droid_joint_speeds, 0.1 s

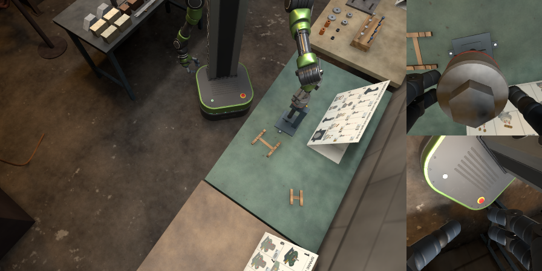R joints 102 -5 30 39 -41 95, 100 -253 645, -4 54 -84, -72 57 40, 29, tips 0 -24 145, 12 23 147, -12 23 146. L joints -7 44 40 -34 -106 -57, 668 211 1020, 0 2 -100, -48 88 1, 73, tips 0 45 145, 12 -45 147, -12 -45 147. Torso joints 822. Base. Camera 1236 -357 2042, -40 5 -92, 16 99 -2

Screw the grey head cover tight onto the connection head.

[0.00, 0.00, -0.01, 0.00, 0.00, 0.00, 0.77, 0.000, 0.000, 0.000, 0.000, 0.000, 0.000, 0.000, 0.000, 0.000, -0.07, -0.40, 0.72, -0.43, 0.44, -1.27, 0.57, 0.000, -0.084, -0.015, 0.000, 0.063, -0.005, 0.000, 0.065, -0.005, 0.000, 0.000, 0.000, 0.00]
